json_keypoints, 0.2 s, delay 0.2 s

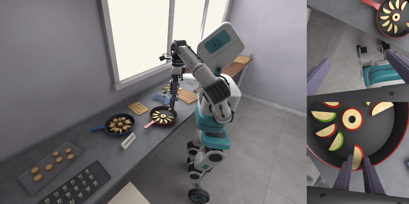R 335 -148 934, 0 0 -100, 40 -92 0, 22. L 326 164 1294, 0 0 -100, 0 -100 0, 128. Base. Camera 328 895 1718, 14 -81 -57, -99 -17 0
{"right": {"points": [335.4, -147.8, 1053.6, 326.7, -128.9, 933.5, 343.6, -167.4, 933.6]}, "left": {"points": [325.6, 164.2, 1414.2, 325.7, 90.2, 1294.1, 325.7, 238.2, 1294.2]}, "base": [0.0, 0.0, 0.000]}

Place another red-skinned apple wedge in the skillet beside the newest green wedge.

{"right": {"points": [333.2, -127.4, 1011.3, 324.3, -109.2, 891.4, 342.0, -144.2, 891.2]}, "left": {"points": [325.5, 163.7, 1414.2, 325.5, 89.7, 1294.2, 325.5, 237.7, 1294.2]}, "base": [-0.3, 0.0, 0.000]}
